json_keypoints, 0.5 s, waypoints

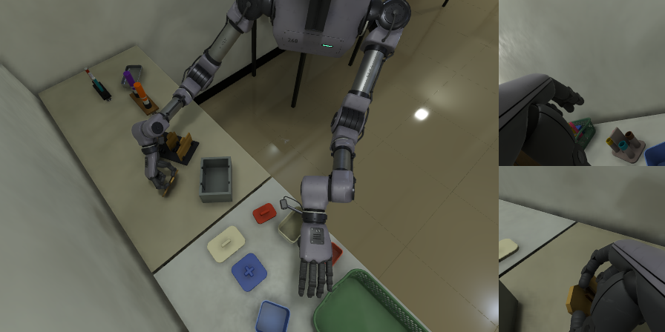R 585 -424 71, 5 64 -76, 97 -21 -10, 16, tips 15 24 109, 23 67 109, 5 44 67, -12 41 60, -27 39 55. L 816 116 269, 55 11 -83, -82 -12 -56, 96, tips 15 12 123, 26 -105 124, 5 -106 125, -16 -106 122, -40 -102 103. Base. Camera 923 6 996, -46 -14 -88, -26 97 -1
{"right": {"points": [578.0, -500.6, 162.7, 566.8, -419.8, 72.8, 602.3, -427.3, 69.1], "thumb": [15.1, 23.9, 108.6], "index": [22.7, 66.7, 109.4], "middle": [5.0, 43.9, 67.3], "ring": [-11.5, 40.9, 59.6], "little": [-27.4, 38.7, 54.7]}, "left": {"points": [750.4, 102.8, 368.0, 768.7, 109.6, 236.1, 863.9, 123.0, 301.0], "thumb": [15.0, 12.0, 123.1], "index": [25.9, -105.4, 124.4], "middle": [5.0, -106.2, 125.3], "ring": [-16.1, -106.3, 121.7], "little": [-39.7, -102.0, 103.2]}, "base": [0.0, 0.0, 0.000]}

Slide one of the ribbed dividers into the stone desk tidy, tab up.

{"right": {"points": [563.1, -545.6, 141.4, 567.4, -441.6, 79.4, 599.7, -451.1, 74.9], "thumb": [15.2, 25.1, 108.0], "index": [22.7, 64.2, 108.2], "middle": [5.0, 44.0, 66.5], "ring": [-11.6, 40.8, 59.6], "little": [-27.4, 38.6, 54.8]}, "left": {"points": [750.3, 102.8, 368.1, 768.6, 109.6, 236.2, 863.8, 123.0, 301.1]}, "base": [0.0, -0.1, 0.000]}
